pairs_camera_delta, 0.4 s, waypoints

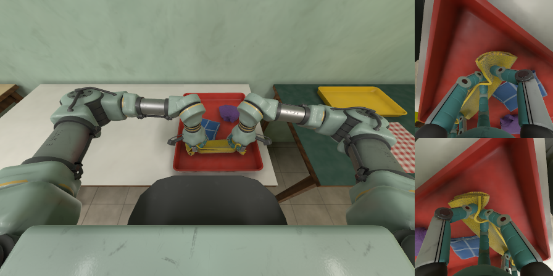R 140 46 617, 0 58 82, -86 42 -29, 16, tips 0 -21 145, -3 -1 145, -20 13 145. L -52 47 617, 0 58 82, -86 -41 29, 16, tips 0 22 145, -4 1 145, -20 -12 145. Base. Head 0 54. Camera 587, 0 -58 -82

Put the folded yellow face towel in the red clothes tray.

R: position x=+1 y=+40 z=+5 rotation rx=-0.1 ry=+0.2 rz=+0.4 grip=-4 thumb thumb_x=+0 thumb_y=+5 thumb_z=-2 index index_x=-7 index_y=-5 index_z=-6 middle middle_x=+9 middle_y=-6 middle_z=-4 | L: position x=+0 y=+40 z=+5 rotation rx=+0.0 ry=+0.0 rz=+0.0 grip=-15 thumb thumb_x=+0 thumb_y=-4 thumb_z=-1 index index_x=-7 index_y=+5 index_z=-5 middle middle_x=+8 middle_y=+6 middle_z=-4 | base forward=+0 left=+0 turn_left=+0.0
